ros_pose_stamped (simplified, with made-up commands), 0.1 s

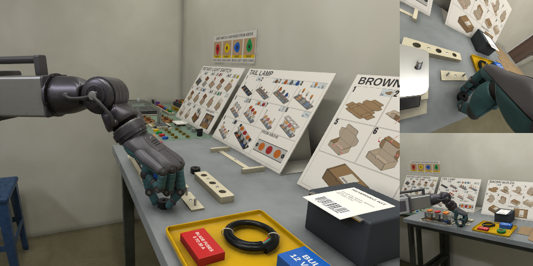R 712 -187 19, 1 0 -100, 92 -38 1, 18, tips 15 28 122, 24 61 123, 6 60 123, -8 29 71, -16 30 61. Base. Camera 727 -732 282, 9 97 -23, 100 -9 3
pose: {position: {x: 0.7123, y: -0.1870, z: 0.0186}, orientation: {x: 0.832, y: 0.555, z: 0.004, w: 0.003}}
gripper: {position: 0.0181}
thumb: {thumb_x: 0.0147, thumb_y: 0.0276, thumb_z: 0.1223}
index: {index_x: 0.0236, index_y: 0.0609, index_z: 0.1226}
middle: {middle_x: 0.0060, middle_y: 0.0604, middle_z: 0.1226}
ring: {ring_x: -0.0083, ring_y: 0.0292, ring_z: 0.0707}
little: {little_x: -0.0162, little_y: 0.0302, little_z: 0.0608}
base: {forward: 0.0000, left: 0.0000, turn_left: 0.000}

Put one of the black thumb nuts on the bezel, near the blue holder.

pose: {position: {x: 0.7129, y: -0.1813, z: 0.0340}, orientation: {x: 0.824, y: 0.566, z: 0.004, w: 0.003}}
gripper: {position: 0.0030}
thumb: {thumb_x: 0.0162, thumb_y: 0.0380, thumb_z: 0.1195}
index: {index_x: 0.0232, index_y: 0.0576, index_z: 0.1215}
middle: {middle_x: 0.0058, middle_y: 0.0552, middle_z: 0.1203}
ring: {ring_x: -0.0083, ring_y: 0.0284, ring_z: 0.0672}
little: {little_x: -0.0159, little_y: 0.0306, little_z: 0.0584}
